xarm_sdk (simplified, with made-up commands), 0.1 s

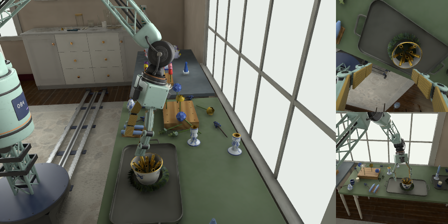R 751 -427 150, -34 -16 -93, 36 -93 3, 135. Base. Camera 849 -1196 689, 4 88 -48, 100 -6 -3
arm.set_servo_cartesian([751.2, -427.2, 150.1, 178.2, 22.2, 20.2])
arm.set_gripper_position(651)
base.move(0.0, 0.0, 0.0)

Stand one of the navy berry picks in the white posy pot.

arm.set_servo_cartesian([739.9, -422.2, 154.1, 178.7, 21.9, 20.3])
base.move(-0.1, 0.0, 0.0)
